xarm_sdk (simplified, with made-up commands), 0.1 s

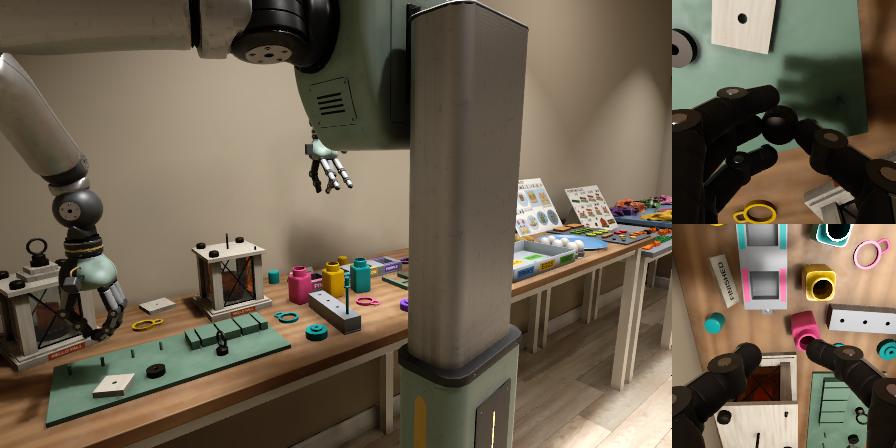R 477 -197 325, -1 0 -100, -100 7 1, 29, tips 0 -24 145, 23 102 129, 0 23 146, -23 101 131. L 400 444 106, 1 0 -100, 47 88 0, 20, tips 0 16 144, 23 -12 145, 0 -22 148, -23 -11 145. Base. Camera -416 543 426, 74 -65 -18, -66 -75 -2
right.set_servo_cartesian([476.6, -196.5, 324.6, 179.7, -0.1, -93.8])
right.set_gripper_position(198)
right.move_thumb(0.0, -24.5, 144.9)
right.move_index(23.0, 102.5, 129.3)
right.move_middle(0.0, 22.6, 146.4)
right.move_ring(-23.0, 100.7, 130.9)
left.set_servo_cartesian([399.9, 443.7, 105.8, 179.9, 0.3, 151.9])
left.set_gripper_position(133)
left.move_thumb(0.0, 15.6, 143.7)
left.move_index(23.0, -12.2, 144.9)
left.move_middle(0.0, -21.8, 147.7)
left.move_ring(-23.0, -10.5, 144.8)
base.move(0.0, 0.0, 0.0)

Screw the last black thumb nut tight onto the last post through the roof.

right.set_servo_cartesian([477.9, -197.2, 323.8, 179.6, 0.1, -93.8])
right.set_gripper_position(201)
right.move_thumb(0.0, -25.0, 144.8)
right.move_index(23.0, 101.7, 129.7)
right.move_middle(0.0, 22.4, 146.4)
right.move_ring(-23.0, 103.5, 128.3)
left.set_servo_cartesian([415.2, 391.4, 128.1, 180.1, 0.1, 167.2])
left.set_gripper_position(37)
left.move_thumb(0.0, 15.7, 143.8)
left.move_index(23.0, -15.2, 145.9)
left.move_middle(0.0, -13.2, 145.2)
left.move_ring(-23.0, -13.5, 145.8)
base.move(0.0, -0.1, 0.0)
